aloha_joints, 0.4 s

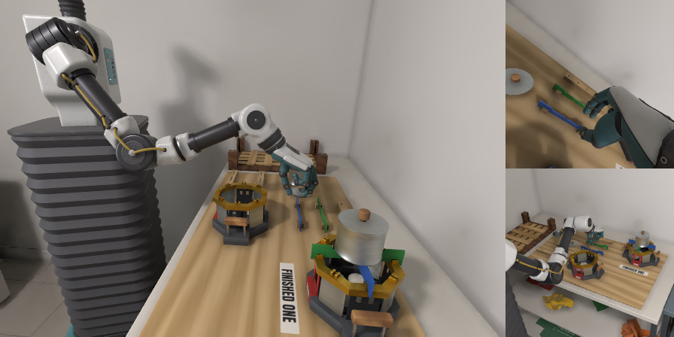R joints 30 18 81 8 -72 13, 595 -391 102, 6 -1 -100, 96 -28 6, 23, tips 15 28 124, 24 65 125, 6 66 125, -10 40 66, -22 39 59. Torso joints 423. Base. Camera 354 -969 391, 19 92 -35, 98 -20 1
[0.525, 0.322, 1.422, 0.141, -1.261, 0.232, 0.24, 0.015, 0.028, 0.124, 0.024, 0.065, 0.125, 0.006, 0.066, 0.125, -0.010, 0.040, 0.066, -0.022, 0.039, 0.059, 0.423, 0.000, 0.000, 0.000]

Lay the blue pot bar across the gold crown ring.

[0.511, 0.278, 1.216, 0.095, -1.013, 0.222, 0.24, 0.015, 0.028, 0.124, 0.024, 0.065, 0.125, 0.006, 0.065, 0.125, -0.010, 0.040, 0.066, -0.021, 0.039, 0.059, 0.423, 0.000, 0.000, 0.000]
